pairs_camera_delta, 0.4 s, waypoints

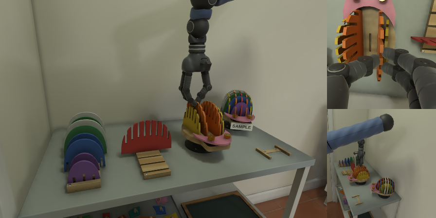R 124 -37 778, 2 94 34, -95 12 -29, 0, tips 0 -13 176, 15 10 178, -15 10 177. Camera 1216, 5 -95 -32

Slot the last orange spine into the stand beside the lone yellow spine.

position x=+2 y=+0 z=+1 rotation rx=-0.1 ry=-0.5 rz=+0.7 thumb thumb_x=+0 thumb_y=+21 thumb_z=-10 index index_x=+0 index_y=-18 index_z=-8 middle middle_x=+0 middle_y=-17 middle_z=-8
